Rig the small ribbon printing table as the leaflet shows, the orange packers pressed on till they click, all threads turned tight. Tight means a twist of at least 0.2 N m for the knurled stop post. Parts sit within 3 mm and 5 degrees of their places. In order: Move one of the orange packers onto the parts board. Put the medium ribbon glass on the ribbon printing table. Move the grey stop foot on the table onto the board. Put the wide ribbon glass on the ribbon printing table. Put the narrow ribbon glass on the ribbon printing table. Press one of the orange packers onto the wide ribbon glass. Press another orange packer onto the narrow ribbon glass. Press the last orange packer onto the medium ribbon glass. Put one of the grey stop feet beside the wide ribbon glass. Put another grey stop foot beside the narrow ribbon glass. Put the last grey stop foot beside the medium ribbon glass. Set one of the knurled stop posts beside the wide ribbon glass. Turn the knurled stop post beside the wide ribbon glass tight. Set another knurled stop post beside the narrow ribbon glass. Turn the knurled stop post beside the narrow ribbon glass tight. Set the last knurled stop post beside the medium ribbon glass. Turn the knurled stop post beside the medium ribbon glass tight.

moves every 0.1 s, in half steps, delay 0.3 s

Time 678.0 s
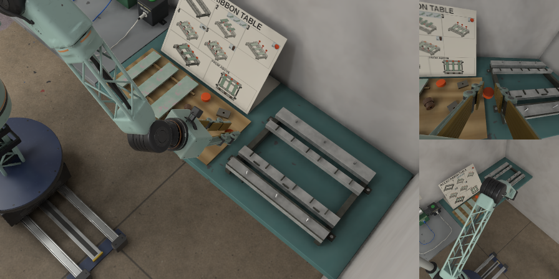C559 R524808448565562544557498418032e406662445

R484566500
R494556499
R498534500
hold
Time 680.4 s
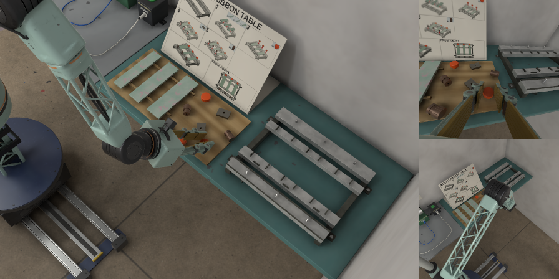C559 R508825448565563543555500416032e407666440

hold
hold
hold
hold
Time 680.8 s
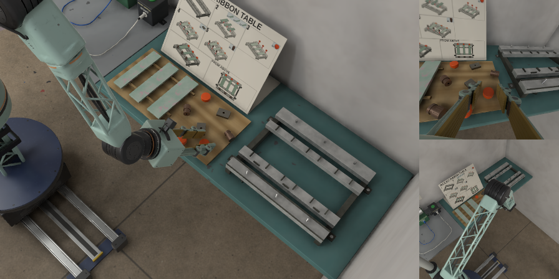C559 R508825448565563543555500416050e407666440

hold
R493478505500500500521
R485456515
R460454542498496500500
R437472570500492502500
R423488587500488500500
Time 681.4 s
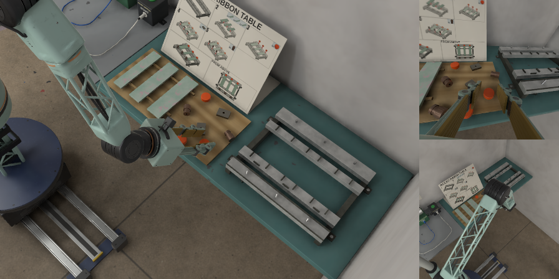C559 R507822449565563543555500416051e406665440

R417496592502484500500
R414500594502482502500
R412502596502482502500
R412500596502480502500
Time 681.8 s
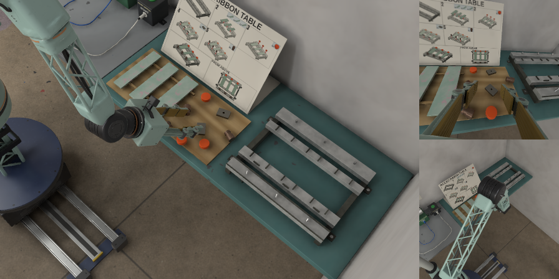C559 R493816464563563545559498419071e401655447

R414502596504480502500
R414502596504482502500
R419502591504484502500
R432502574504486502500
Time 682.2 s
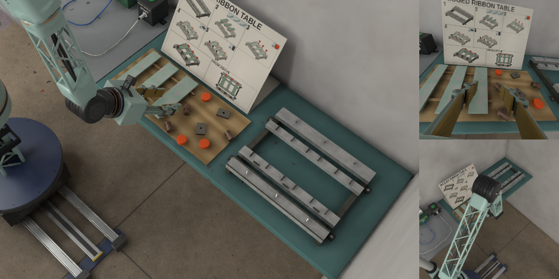C559 R475816484558563551567498426071e399649454

R453502554
R473502530
hold
R500502502502496502500
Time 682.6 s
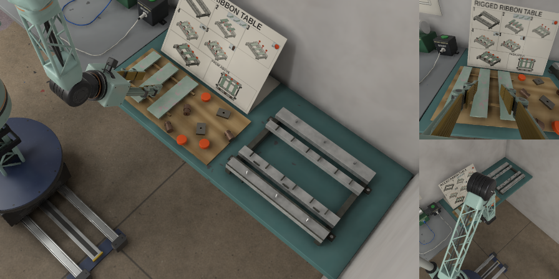C559 R459816501554563556573498431071e399646460

hold
R500504500
R498522496502496500500
R498540496502494500500
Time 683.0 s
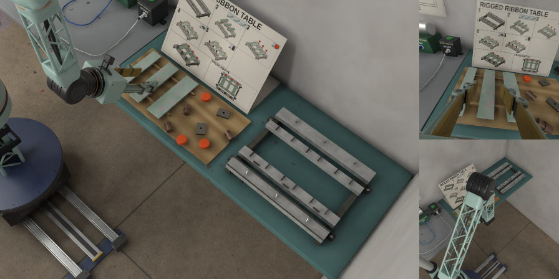C559 R457816503553563557574499433071e399646461

R500550496
R498546500
R500528500
hold
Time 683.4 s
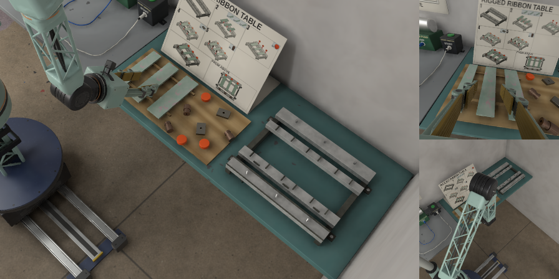C559 R457822503551563559576500435071e402650458

hold
hold
hold
R500500500500500502464
